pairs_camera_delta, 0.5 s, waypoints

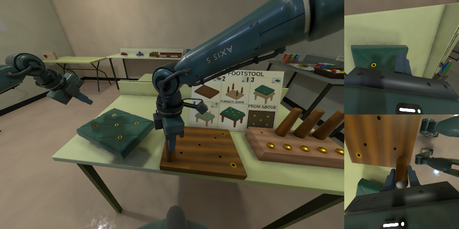R -6 91 374, 0 82 57, 24 56 -80, 30. L -378 -59 520, 25 42 87, 38 -87 31, 0. Base. Camera 1203, 0 -82 -57

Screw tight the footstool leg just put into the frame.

R: rotation rx=+0.0 ry=-0.8 rz=-0.6 grip=+15 | L: position x=+0 y=+0 z=+0 | base forward=+0 left=+0 turn_left=+0.0
